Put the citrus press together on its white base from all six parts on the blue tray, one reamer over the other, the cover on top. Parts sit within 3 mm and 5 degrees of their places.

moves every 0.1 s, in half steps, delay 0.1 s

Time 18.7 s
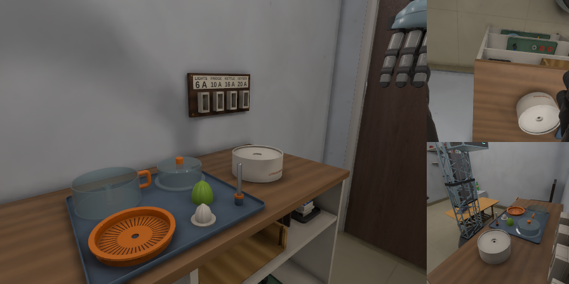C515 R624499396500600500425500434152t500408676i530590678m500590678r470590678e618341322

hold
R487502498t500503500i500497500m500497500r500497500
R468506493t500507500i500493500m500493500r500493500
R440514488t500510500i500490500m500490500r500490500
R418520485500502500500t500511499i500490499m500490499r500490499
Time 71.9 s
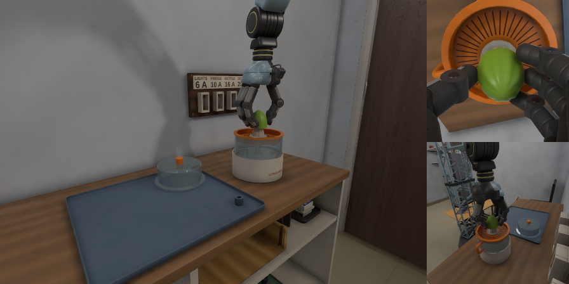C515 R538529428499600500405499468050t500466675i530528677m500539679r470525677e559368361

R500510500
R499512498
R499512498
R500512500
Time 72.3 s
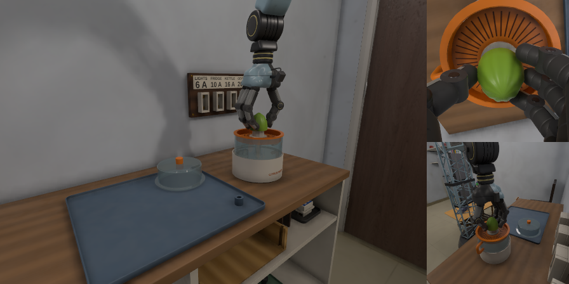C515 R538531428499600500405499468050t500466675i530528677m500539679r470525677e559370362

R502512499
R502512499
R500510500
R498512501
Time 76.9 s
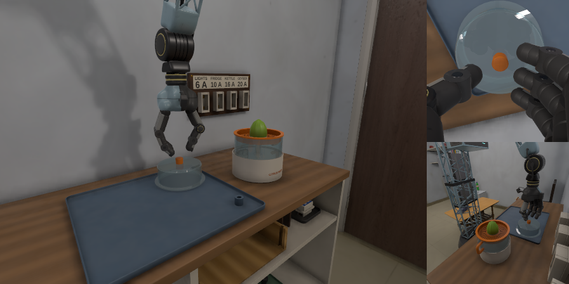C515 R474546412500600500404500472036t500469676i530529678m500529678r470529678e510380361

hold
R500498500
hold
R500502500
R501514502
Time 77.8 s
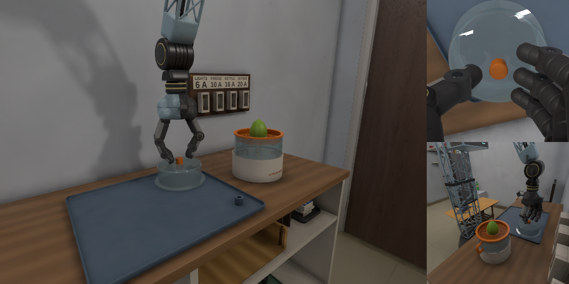C515 R474553412500600500404500472036t500469676i530529678m500529678r470529678e510386362

hold
hold
Rt500501500i500498500m500499500r500498500
Rt500504500i500495500m500495500r500495500
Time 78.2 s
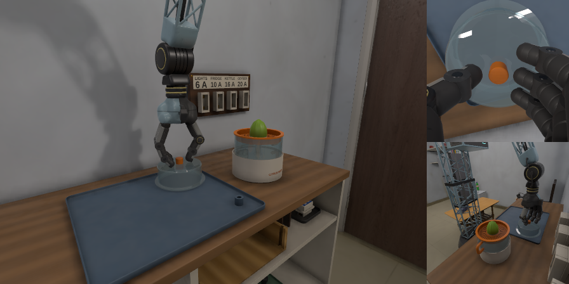C515 R474554412500600500404500472035t500470676i530528678m500528678r470528678e509387362

Rt500508500i500491500m500492500r500492500
Rt500511500i500489500m500489500r500489500
Rt500511500i500493500m500490500r500494500
Rt500505500i500494500m500500499r500494500
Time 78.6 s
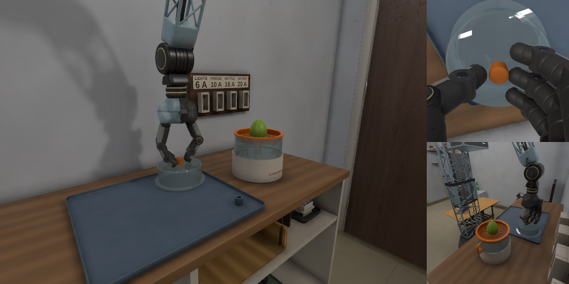C515 R474553412500600500404500471020t500478676i530519678m500521679r470519678e509386362

Rt500501499i500499499m500498499r500499499
Rt500505498i500497499m500495498r500497499
Rt500509496i500496498m500490497r500495498
Rt500512495i500495498m500490497r500495498
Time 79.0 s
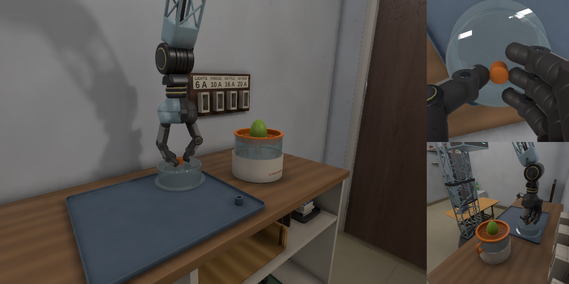C515 R474554412500600500404500471019t500479675i530516677m500521678r470516677e509387362

Ri500495498m500490497r500495498
R500486500
R500464500t500511496
R504434502m500489497
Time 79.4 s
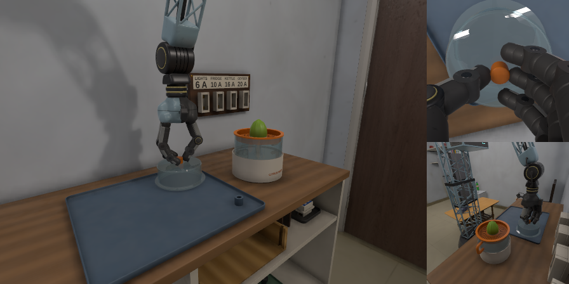C515 R474551413500600500404500472018t500481675i530511676m500522678r470511676e510384362

R510412501
R525398507
R540398509
R554404513m500487496
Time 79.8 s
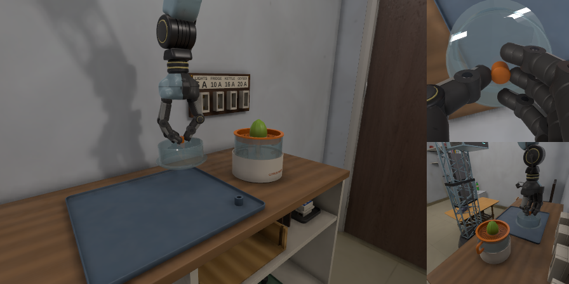C515 R479532414500600501404500472018t500481675i530511676m500523679r470511676e515366360

R563412517498500501500
R573418518
R581424521
R584432521498500501500
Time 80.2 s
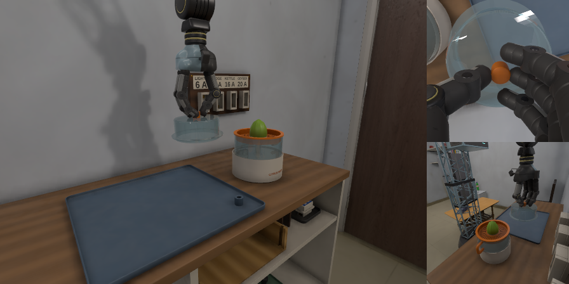C515 R495513417499600500404499472018t500481675i530511675m500522679r470511676e527352358

R588440521
R594448523499500503500
R597454525
R602466525
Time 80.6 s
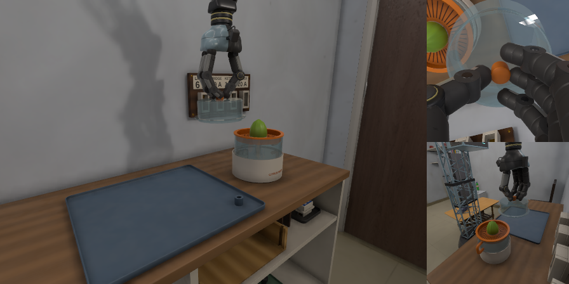C515 R511504421498600500404498472018t500481675i530511675m500522679r470511676e543345356

R601480528498500501500
R598504527
R592530524
R569550516
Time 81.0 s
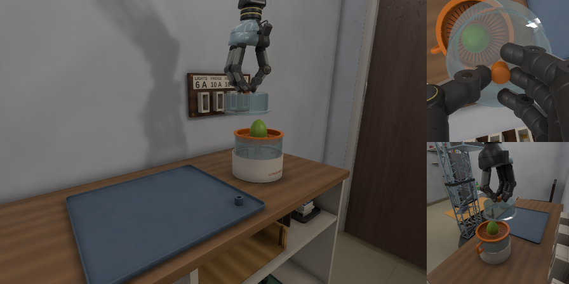C515 R531504427497600499404497471018t500481675i530511675m500522679r470511676e557347355

R543560510
R519554505501500502500
R507542500
R503522501
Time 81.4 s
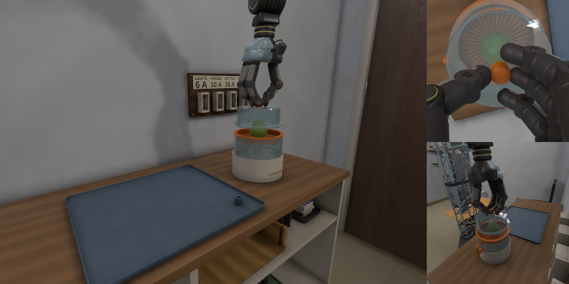C515 R537515428496600499404496471018t500481675i530511675m500522679r470511675e561357358

R500508500
Rt500509497m500486495
hold
hold
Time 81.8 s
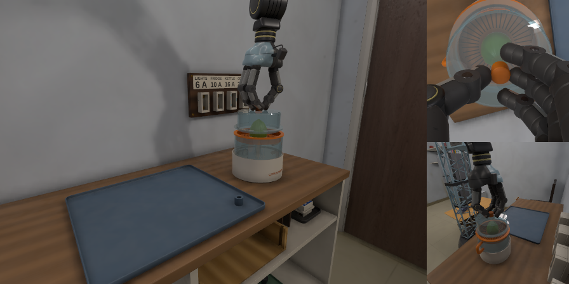C515 R537516428496600499404496471018t500481675i530511675m500522679r470511675e561358358

R500500500
R500504500
R501508502498500501500
R501510502
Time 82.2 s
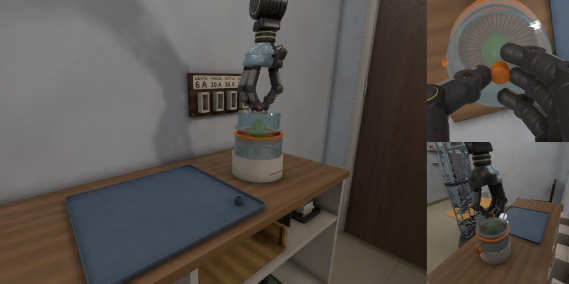C515 R537517428496600499404496471018t500481675i530511675m500522679r470511675e561359359

R501510502
R500510500
R500510500
R500512500
